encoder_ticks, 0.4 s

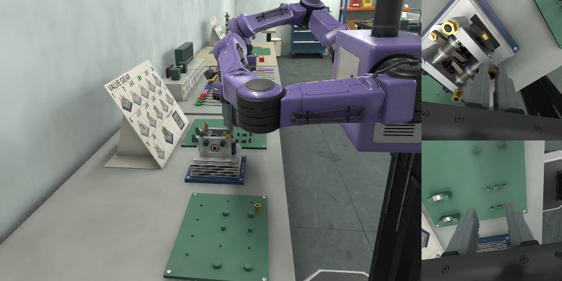R joints 151 65 38 124 -38 -100 -10, 406 -278 174, 0 -1 -100, -100 4 0, 40. L joints 86 12 101 95 -50 -125 -106, 435 -44 137, 0 1 -100, -79 -62 0, 12. Torso joints 697. Base. Camera 379 941 496, 11 -91 -39, -99 -11 -3
3762,2785,2478,3461,1614,913,1933,40,3022,2185,3196,3125,1484,623,842,12,697,0,0,2048

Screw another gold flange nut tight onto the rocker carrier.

3758,2786,2477,3464,1608,918,1933,40,2893,2154,3319,3129,1480,443,263,7,700,0,0,2048
